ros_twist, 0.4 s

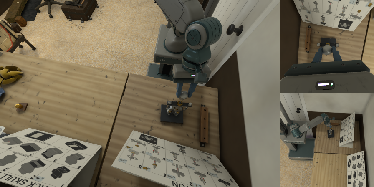R 523 33 1070, 33 7 -94, 21 -98 0, 33. Base. Camera 760 -78 1526, -40 -11 -91, -21 98 -2

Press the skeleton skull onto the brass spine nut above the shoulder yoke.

twist: {linear: {x: 0.025, y: 0.001, z: -0.017}, angular: {x: 0.00, y: 0.00, z: -0.18}}
gripper: {position: 0.000}
cmd_vel: {linear: {x: 0.000, y: 0.000}, angular: {z: 0.000}}
